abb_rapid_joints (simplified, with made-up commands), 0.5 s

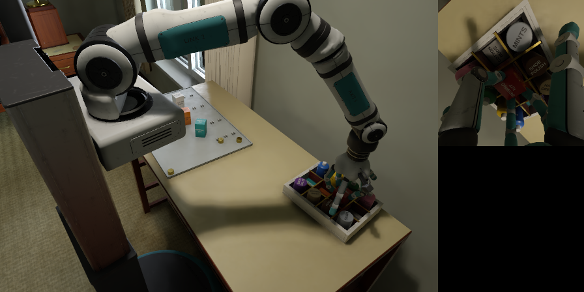R joints 34 69 72 0 38 -124, 581 -347 87, 0 0 -100, 0 100 0, 43, tips 0 -31 147, 108 -35 134, 17 23 147, -17 23 147, -114 -37 128. Torso joints 899. Base. Camera -123 -594 799, 48 60 -64, 78 -62 0
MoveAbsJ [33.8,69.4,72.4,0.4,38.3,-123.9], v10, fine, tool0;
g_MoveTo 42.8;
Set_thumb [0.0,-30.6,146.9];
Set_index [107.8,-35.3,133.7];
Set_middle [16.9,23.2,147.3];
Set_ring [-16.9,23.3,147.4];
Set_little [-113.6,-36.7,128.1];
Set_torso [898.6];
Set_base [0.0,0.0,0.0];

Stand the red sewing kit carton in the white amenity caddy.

MoveAbsJ [33.8,69.9,72.1,0.4,38.2,-123.8], v10, fine, tool0;
g_MoveTo 27.8;
Set_thumb [0.0,-28.5,146.8];
Set_index [110.6,-36.0,131.0];
Set_middle [16.0,21.3,146.3];
Set_ring [-15.8,21.4,146.4];
Set_little [-113.6,-36.7,128.0];
